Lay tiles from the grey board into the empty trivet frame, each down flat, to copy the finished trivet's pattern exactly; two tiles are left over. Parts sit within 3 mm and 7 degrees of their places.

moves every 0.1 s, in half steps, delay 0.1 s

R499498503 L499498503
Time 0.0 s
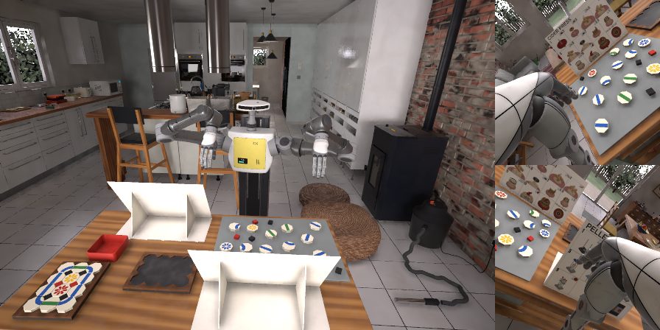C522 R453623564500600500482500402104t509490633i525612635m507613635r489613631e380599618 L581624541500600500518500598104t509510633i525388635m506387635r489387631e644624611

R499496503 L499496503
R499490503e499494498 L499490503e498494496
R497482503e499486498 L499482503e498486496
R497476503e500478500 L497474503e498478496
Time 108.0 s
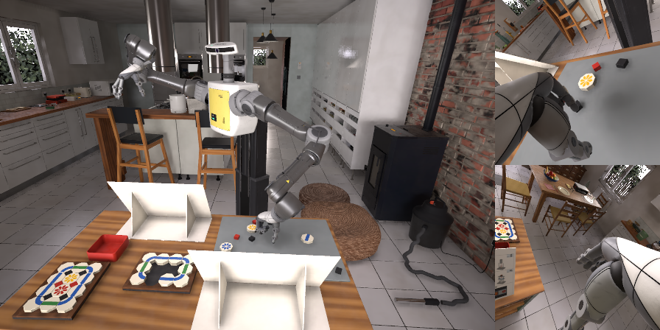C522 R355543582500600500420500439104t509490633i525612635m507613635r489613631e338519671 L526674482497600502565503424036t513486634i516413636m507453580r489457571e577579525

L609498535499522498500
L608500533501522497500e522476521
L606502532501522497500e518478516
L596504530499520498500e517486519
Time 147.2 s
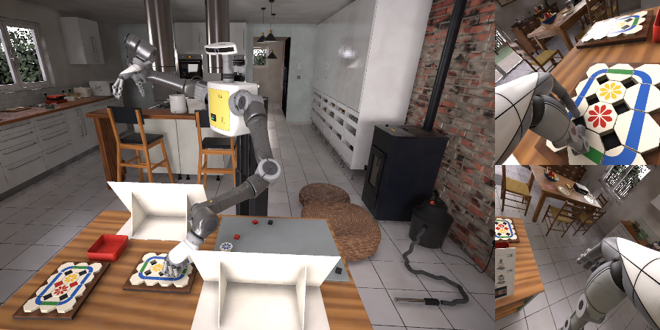C522 R355543582500600500420500439104t509490633i525612635m507613635r489613631e338519671 L434684438485598510569503572006t517465622i519434624m507452569r489454560e521614510

Lt500501500i500501500
Li500499500
Lt500501500
Lt500502500i500497500m500500501r500500501
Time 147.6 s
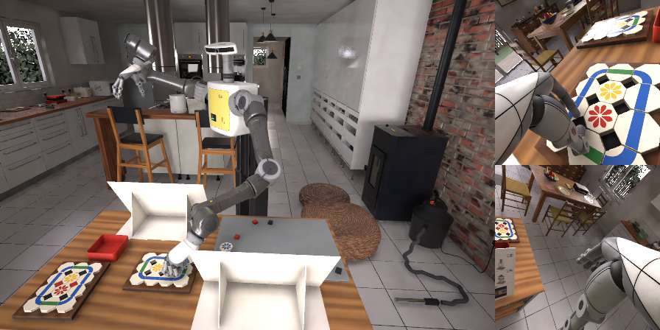C522 R355543582500600500420500439104t509490633i525612635m507613635r489613631e338519671 L434684438485598510569503572007t517466622i519434624m507452569r489454560e521614510

Lt499504500i499495500m500501506r500502505
Li499496500m500500506r500501506
L502498504t500502500m500500507r500501506
Lm500500506r500501506
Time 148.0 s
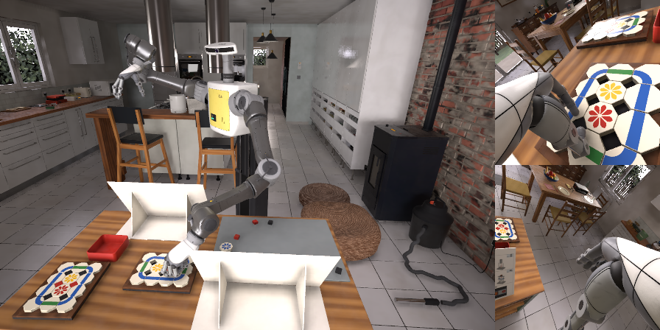C522 R355543582500600500420500439104t509490633i525612635m507613635r489613631e338519671 L434684438485598510569503572012t516469622i518429624m507453574r489456566e521614510

hold
L505488507500502500500
L513472514500506500500m500500501
L531466530500510500500
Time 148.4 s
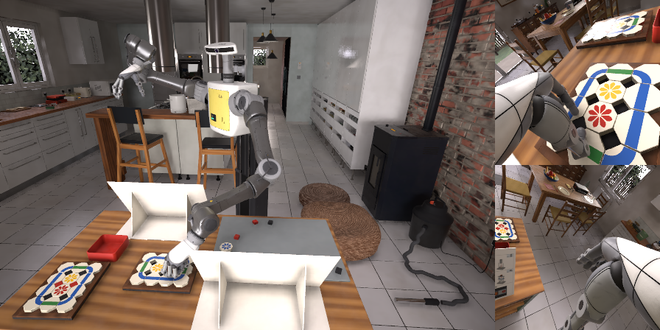C522 R355543582500600500420500439104t509490633i525612635m507613635r489613631e338519671 L434683438485598510570503571012t516469622i518429624m507453579r489457571e524613510

L553470551500516500500
L570478565501522502500e590460506
L576488574501526502500
L579496575502528499500
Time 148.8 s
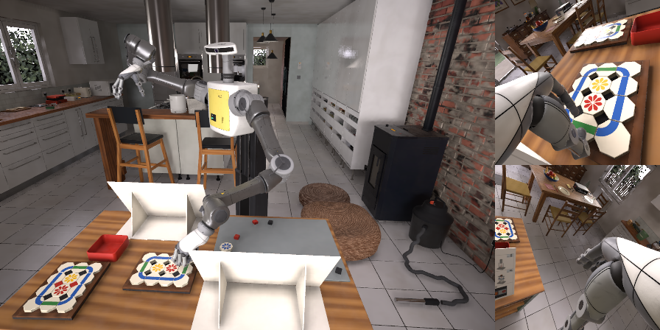C522 R355543582500600500420500439104t509490633i525612635m507613635r489613631e338519671 L446677449486598511578504562012t516469622i518429624m507453580r489457571e543606512

L579498575502528499500
L577498576503526501500
L579498577503526501500
L579498577502526499500
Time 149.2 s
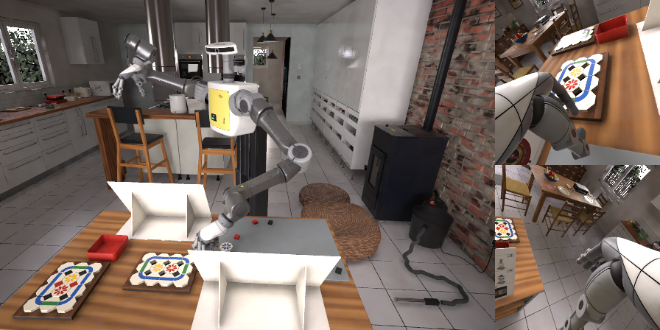C522 R355543582500600500420500439104t509490633i525612635m507613635r489613631e338519671 L463677464489599513589504545012t516469622i518429624m507453580r489457571e560594515

L579498577502528499500
L579498577503528501500
L579498577503526501500
L579500575502526499500
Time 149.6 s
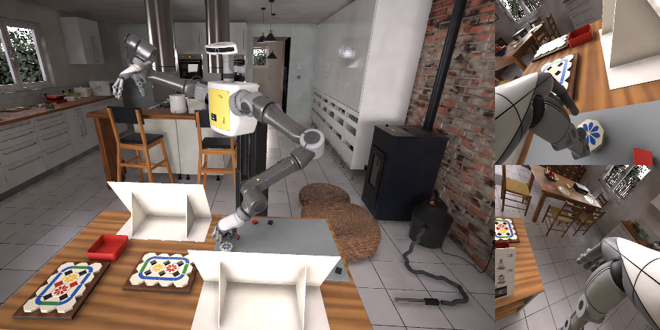C522 R355543582500600500420500439104t509490633i525612635m507613635r489613631e338519671 L480677480492599515596504527012t516469622i518429624m507453580r489457571e571578518

L579500575502528499500
L579498577502528499500
L579498577502526499500
L579500577502526499500
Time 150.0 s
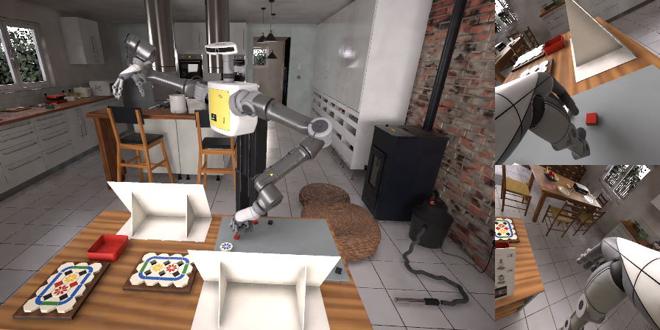C522 R355543582500600500420500439104t509490633i525612635m507613635r489613631e338519671 L497677496495599516600504508012t516469622i518429624m507453580r489457571e581571526

L579500575502528499500
L579500575502528499500
L578502573502526499500
L571504567502522499500
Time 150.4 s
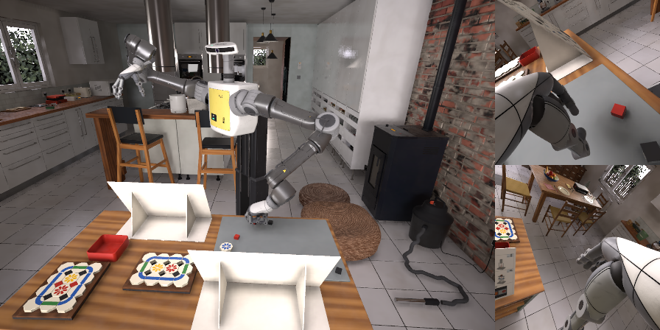C522 R355543582500600500420500439104t509490633i525612635m507613635r489613631e338519671 L514677511498599517599504488012t516469622i518429624m507453580r489457571e589568537

L560508557502520499500e517494530
L546514545502516499500e510498518
L530518528502510499500
L516514517
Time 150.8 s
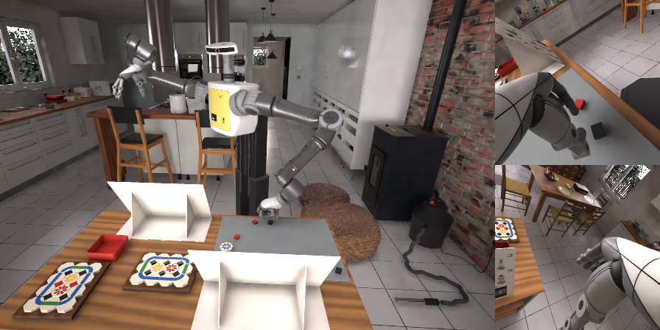C522 R355543582500600500420500439104t509490633i525612635m507613635r489613631e338520671 L526680522501598517597504475012t516469622i518429624m507453580r489457571e592568543

L506506508500502500500
hold
hold
L505508511
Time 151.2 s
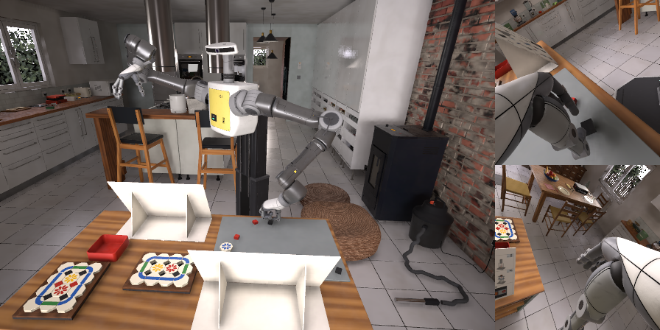C522 R355543582500600500420500439104t509490633i525612635m507613635r489613631e338520671 L527681523501598518596504474012t516469622i518429624m507453580r489457571e593568544

L507520516499502498500
L506520513
L501514506
hold
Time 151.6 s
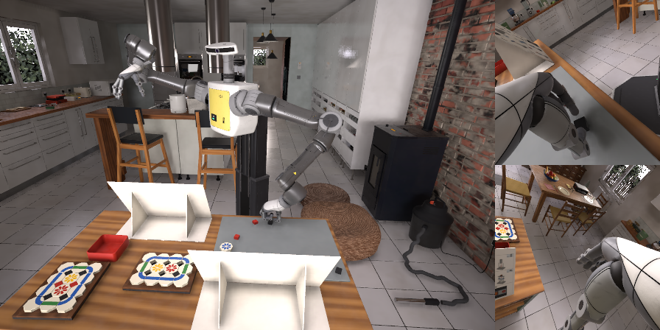C522 R355543582500600500420500439104t509490633i525612635m507613635r489613631e338520671 L528685525502598518596503473012t516469622i518429624m507453580r489457571e592571545

L501500502
hold
hold
Lt500498500i500503500
Lt501495500i501506500
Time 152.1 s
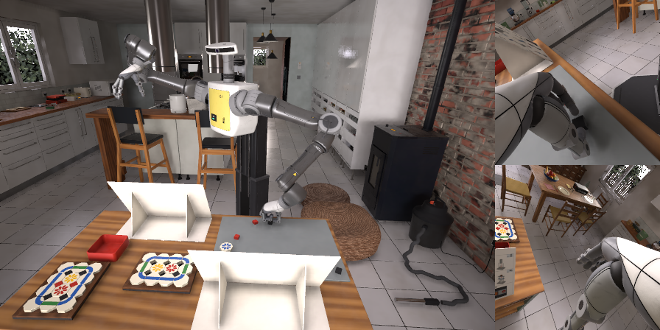C522 R355543582500600500420500439104t509490633i525612635m507613635r489613631e338520671 L528686525502598517596503473012t516469622i518429624m507453580r489457571e592572545

Lt501495500
Lt501495500i501506500
Lt501495500i500506500
Lt500497499i500503498
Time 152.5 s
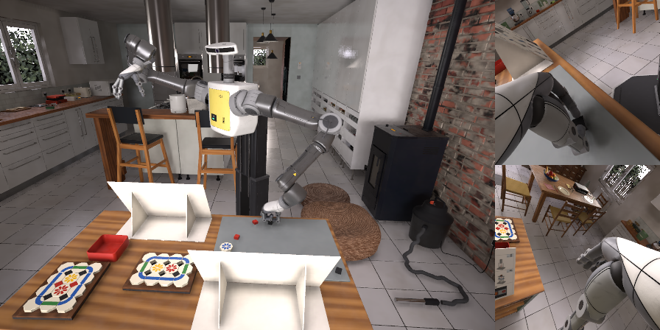C522 R355543582500600500420500439104t509490633i525612635m507613635r489613631e338520671 L528686525502598517596503473005t517465623i519435625m507453580r489457571e592571545

Lt501493497i501506496m500500498r500499499
Lt501490496i502510494m500500496r500500497
L501496502t501489496i502511495r500500497
L499480503t501489496m500500497r500500497
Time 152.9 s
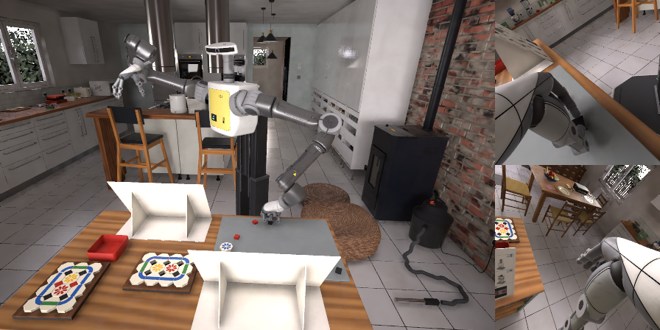C522 R355543582500600500420500439104t509490633i525612635m507613635r489613631e338520671 L528685525502598517596503473005t517465623i519434624m507453576r489457568e592571545

L493462499500498500500t501489496m500500497r500500497
L469454479500490500500t501489496m500500497r500500497
L444458457502480499500t501489496m500500497r500499497e486476463
L425472439503474501500t501489496m500500497r500499497e472494447
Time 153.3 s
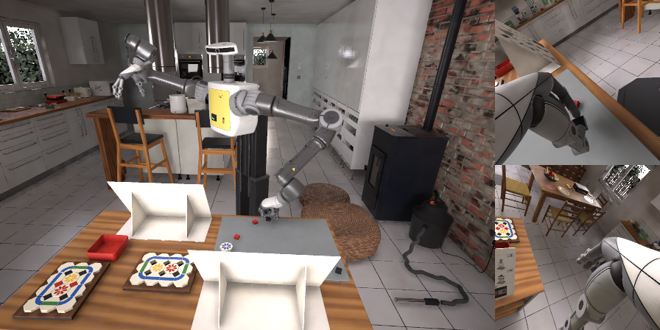C522 R355543582500600500420500439104t509490633i525612635m507613635r489613631e338520671 L522677520501598518598503481005t517465623i519434624m507453573r489456564e591565540

L416486432503472501500
L412492429501470502500t501489496m500500497r500499498
L413494431501470502500
L411496432500470500500
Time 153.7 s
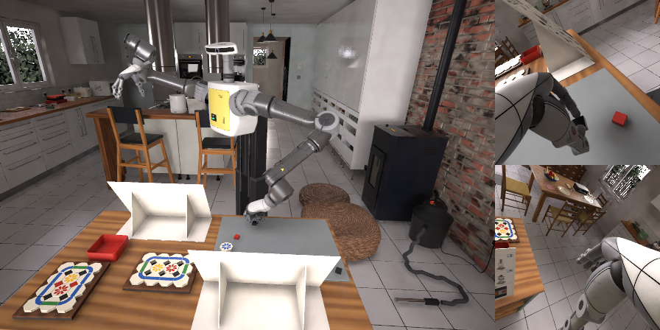C522 R355543581500600500420500439104t509490633i525612635m507613635r489613631e338519671 L503676505497598520600503502005t517465623i519434624m507453569r489455562e583568528

L411498432500470500500t501489496m500499499r500499499e449512439
L412496429499470503500
L412496429499470503500
L413498431498470501500
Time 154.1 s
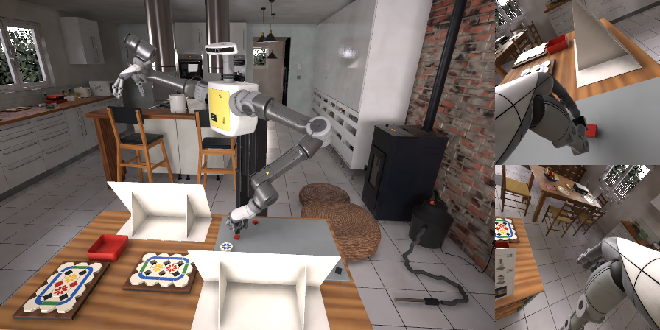C522 R355543582500600500420500439104t509490633i525612635m507613635r489613631e338519671 L484675489492598520597503524006t517465623i519434624m507452568r489454561e573573517

L413498431498470501500
L413498431499470503500
L413498431499470503500
L413500431498468501500
